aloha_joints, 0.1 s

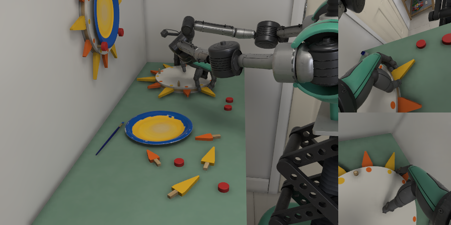R joints 79 21 -51 51 30 -88 66, 703 -259 35, -13 14 -98, 66 -73 -19, 96, tips 15 -13 123, 23 106 124, 6 106 125, -10 41 66, -21 39 60. L joints 91 -7 -87 37 118 -84 -92, 524 -115 22, 0 -1 -100, 66 76 0, 30, tips 15 -25 124, 24 -70 125, 6 -70 125, -10 -43 56, -22 -42 51. Torso joints 191. Base. Camera 18 1131 603, 42 -78 -46, -89 -46 -3
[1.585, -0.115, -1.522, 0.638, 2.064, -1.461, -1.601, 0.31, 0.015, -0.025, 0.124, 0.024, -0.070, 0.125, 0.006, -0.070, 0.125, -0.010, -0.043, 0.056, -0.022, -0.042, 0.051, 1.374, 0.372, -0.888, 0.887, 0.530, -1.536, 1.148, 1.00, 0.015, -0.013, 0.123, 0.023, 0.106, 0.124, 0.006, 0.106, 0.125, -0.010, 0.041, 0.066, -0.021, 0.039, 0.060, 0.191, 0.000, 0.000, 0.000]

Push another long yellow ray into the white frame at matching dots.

[1.589, -0.202, -1.516, 0.476, 2.063, -1.495, -1.669, 0.16, 0.015, -0.070, 0.102, 0.021, -0.047, 0.118, 0.005, -0.045, 0.114, -0.011, -0.043, 0.056, -0.022, -0.042, 0.051, 1.371, 0.371, -0.887, 0.892, 0.535, -1.542, 1.150, 0.94, 0.015, -0.012, 0.123, 0.022, 0.095, 0.128, 0.007, 0.104, 0.125, -0.010, 0.041, 0.066, -0.021, 0.039, 0.060, 0.191, 0.000, 0.000, 0.000]
